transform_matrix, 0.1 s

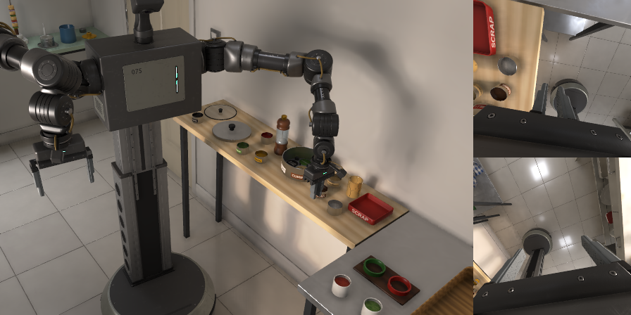R 516 -396 478, 0 0 -100, 0 -100 0, 110. L 523 437 153, 0 0 -100, 10 -100 0, 18. Base. Camera 1535 -538 1185, -71 44 -54, 51 86 4
right matrix: 1.000 -0.001 0.000 0.516 -0.001 -1.000 0.000 -0.396 0.000 0.000 -1.000 0.478; gripper: 0.110
left matrix: 0.995 0.096 -0.003 0.523 0.096 -0.995 -0.001 0.437 -0.003 0.001 -1.000 0.153; gripper: 0.018
base: 0.000 0.000 0.000

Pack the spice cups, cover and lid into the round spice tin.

right matrix: 1.000 -0.001 0.000 0.516 -0.001 -1.000 0.000 -0.396 0.000 0.000 -1.000 0.477
left matrix: 0.994 0.110 -0.004 0.515 0.110 -0.994 -0.001 0.487 -0.004 0.000 -1.000 0.123
